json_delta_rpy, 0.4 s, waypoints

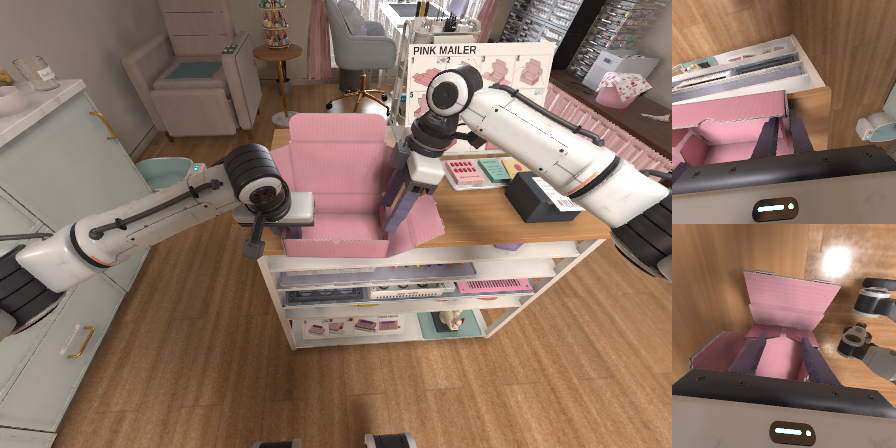R 540 -138 773, 2 21 -98, -100 8 -1, 63. L 530 74 728, 38 -5 -92, 7 100 -3, 21. Base. Head -3 48. Camera 147 -4 1183, 67 -4 -74, -5 -100 0

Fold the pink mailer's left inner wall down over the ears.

{"right": {"position": {"x": -0.4, "y": 0.4, "z": -7.0}, "rotation": {"roll": -0.3, "pitch": 0.3, "yaw": 0.0}, "grip": 0.50}, "left": {"position": {"x": 1.2, "y": 6.3, "z": -2.8}, "rotation": {"roll": 1.4, "pitch": 0.0, "yaw": 0.0}, "grip": 0.07}, "base": {"forward": 0.0, "left": 0.2, "turn_left": 0.0}}
